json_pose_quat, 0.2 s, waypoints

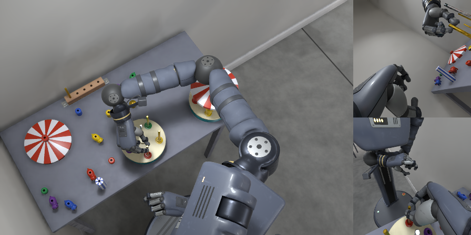R 375 -94 955, -48 -27 -84, -50 87 1, 1, tips 16 35 124, 16 55 126, 6 45 62, -10 43 55, -22 42 51. L 240 44 930, 51 61 -60, -63 -21 -75, 25, tips 16 -19 107, 17 -75 107, 6 -43 74, -10 -40 66, -21 -39 59. Base. Camera 104 154 2216, 19 -30 -94, -77 -63 4
{"right": {"position": [0.375, -0.094, 0.955], "rotation": [0.278, 0.250, -0.925, 0.069], "gripper": 0.001, "thumb": [0.016, 0.035, 0.124], "index": [0.016, 0.055, 0.126], "middle": [0.006, 0.045, 0.062], "ring": [-0.010, 0.043, 0.055], "little": [-0.022, 0.042, 0.051]}, "left": {"position": [0.240, 0.044, 0.930], "rotation": [0.440, -0.773, 0.451, -0.076], "gripper": 0.025, "thumb": [0.016, -0.019, 0.107], "index": [0.017, -0.075, 0.107], "middle": [0.006, -0.043, 0.074], "ring": [-0.010, -0.040, 0.066], "little": [-0.021, -0.039, 0.059]}, "base": [0.000, 0.000, 0.000]}

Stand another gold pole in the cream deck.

{"right": {"gripper": 0.005, "thumb": [0.016, 0.031, 0.124], "index": [0.016, 0.061, 0.126], "middle": [0.006, 0.045, 0.063], "ring": [-0.010, 0.043, 0.056], "little": [-0.021, 0.042, 0.051]}, "left": {"thumb": [0.016, -0.020, 0.107], "index": [0.017, -0.074, 0.107], "middle": [0.006, -0.044, 0.074]}}
